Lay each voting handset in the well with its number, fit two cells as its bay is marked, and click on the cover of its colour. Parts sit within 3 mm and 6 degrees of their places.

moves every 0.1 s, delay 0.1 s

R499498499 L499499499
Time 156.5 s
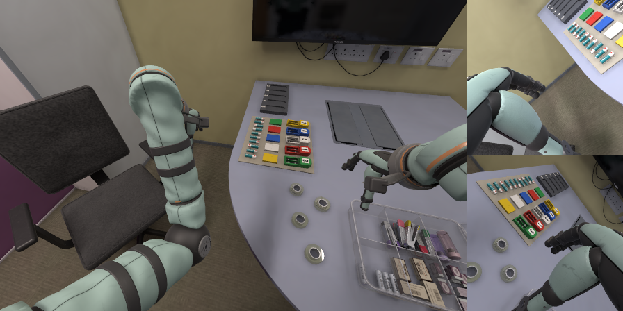C545 R559582310500600500510500599081t513490603i518589604m503590605e624537253 L469582349500600500490500401081t513510603i518411604m503410605e471599287 E506536

E490504
E466514
E437526
E419533
E422532
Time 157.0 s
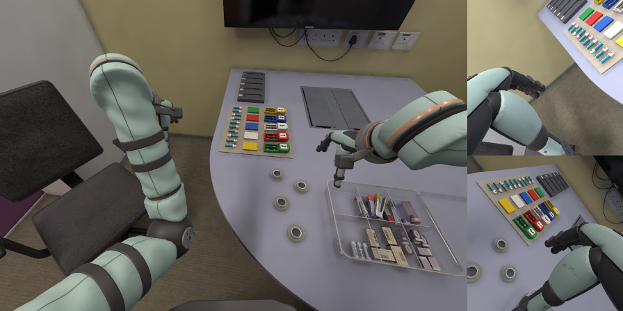C549 R545581320500600500494500600081t513490603i518589604m503590605e618535274 L450581343500600500506500400081t513510603i518411604m503410605e462598283 E496540

E446522
L499498498
hold
hold
hold
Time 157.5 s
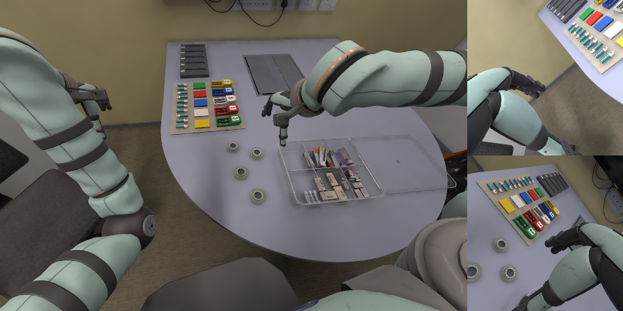C554 R524580330500600500471500596081t513490603i518589604m503590605e605534302 L425580331500600500529500404081t513510603i518411604m503410605e451596275 E483546

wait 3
R498498499501500501500
R494497501502500503500
R489495504503500507500
R483492507504499512500
R478488510506499516500e500512503 Le499500500
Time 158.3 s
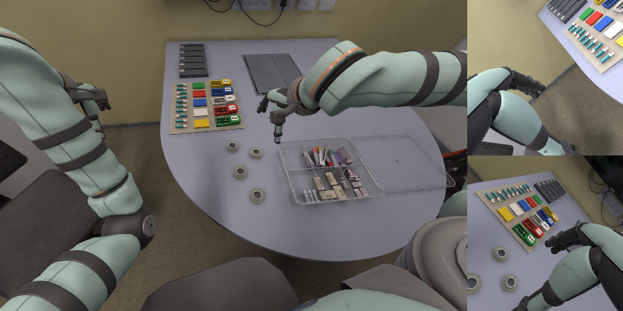C554 R520579332492600503471495596081t513490603i518589604m503590605e605535303 L425580331500600500529500404081t513510603i518411604m503410605e451596275 E483546

R474483512508498520500e500517503
R471478512509497524500e501517502
R471472512511495527500e502519500
R472465511513493529500e504524499
R475460508514492530500e504528499
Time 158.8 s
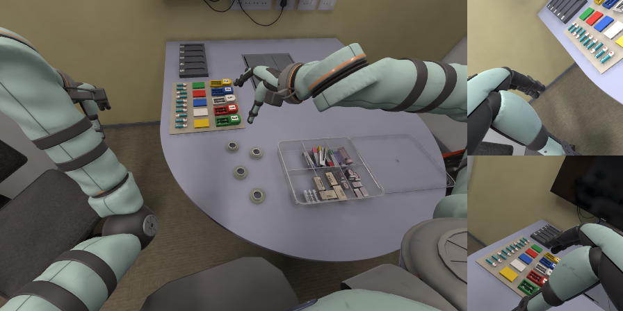C554 R504567339451586516473467591081t513490603i518589604m503590605e606543304 L425580331500600500529500404081t513510603i518411604m503410605e452596275 E483546

R481456504516490531500
R488454500518487530500
R498456495520486527500e507533490
R507461489522486523500e508534486
R515470484524485518500e509536482
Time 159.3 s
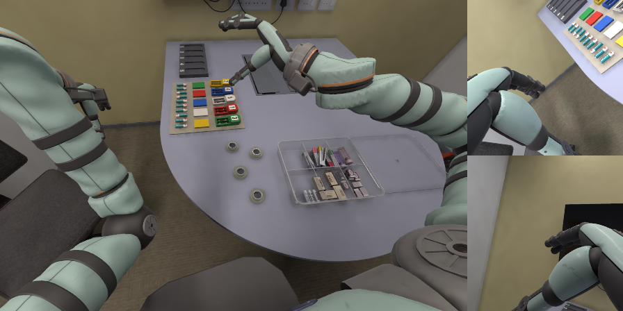C554 R497542340412543521482429568081t513490603i518589604m503590605e609557300 L425580331500600500529500404081t513510603i518411604m503410605e452596275 E483546

R521483481524486511500e509536478
R525499480523487502500
R528513483522490494500e510532471
R531528486519493487500e510530468
R534542492514496480500e511525465
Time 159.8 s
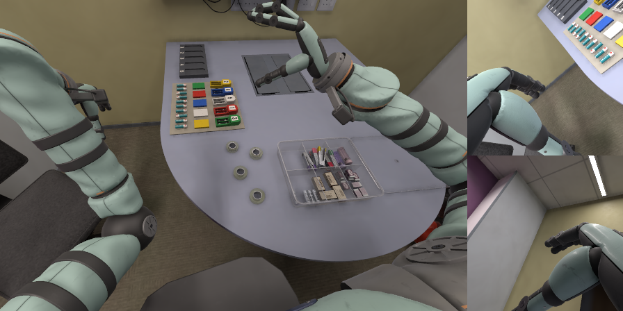C554 R510541331406530514474407528081t513490603i518589604m503590605e615574287 L425580331500600500529500404081t513510603i518411604m503410605e451596275 E483546

R539552497509500474500e511519463
R545559501503504470500e510514462
R553562503498507468500e510509461
R560560503493511467500e509504462
R565556500489514468500e508500464
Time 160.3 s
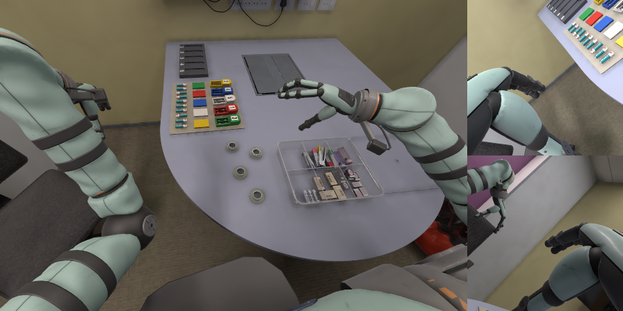C554 R536573332433571521433430524081t513490603i518589604m503590605e620584266 L425580331500600500529500404081t513510603i518411604m503410605e451596275 E483546

R568550496486516470500e508497466
R568542492486517473500e506495470
R565534488486517476500e505494473
R558525486486516479500e505492477
R549517485488515483500e503492482
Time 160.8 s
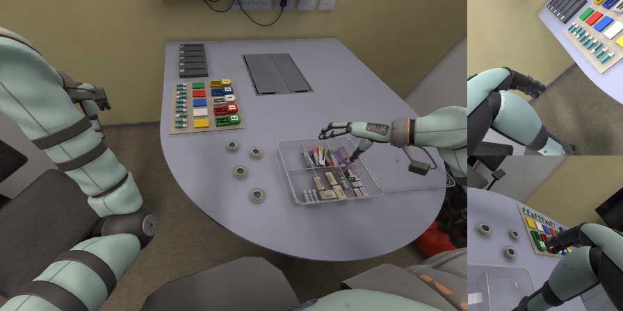C554 R573598328481597512422477559081t513490603i518589604m503590605e624583247 L425580331500600500529500404081t513510603i518411604m503410605e451596275 E483546

R539511486490513487500e502494486
R528507488493509491500e502494490
R516504492496505494500e501496496 L499499499
R506500496498502497500
hold
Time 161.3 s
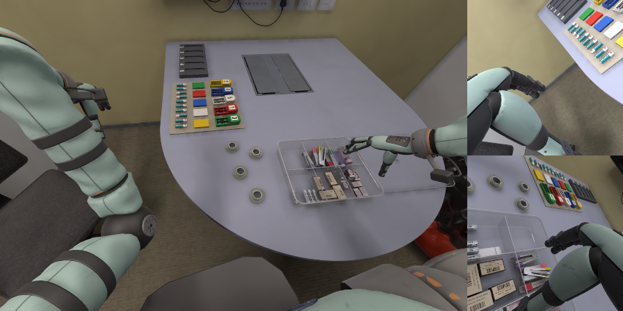C554 R590603323499600500432499573081t513490603i518589604m503590605e624581240 L425580331500600500529500404081t513510603i518411604m503410605e451596275 E483546

hold
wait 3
R499497498
hold
hold
hold
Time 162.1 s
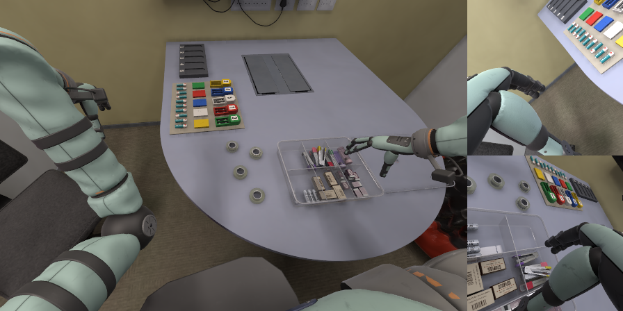C554 R590603322500600500432500573081t513490603i518589604m503590605e625581239 L425580331500600500529500404081t513510603i518411604m503410605e451596275 E483546

B502504502
B507516506
R497497499 B513530510
B517541514
B520548517
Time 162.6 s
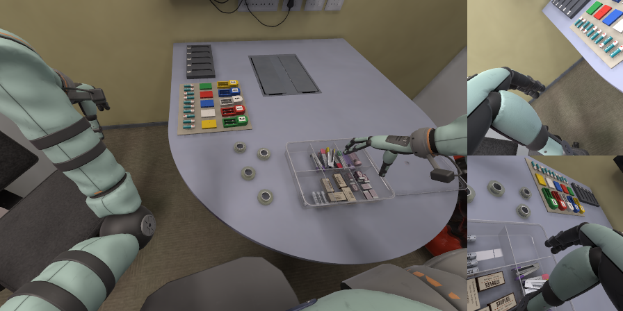C554 R588603322499600500432499573081t513490603i518589604m503590605e624581239 L423579331499600500529500404081t513510603i518411604m503410605e450596276 E483546

B520550517
B518545515
B514534512
B509520508
hold
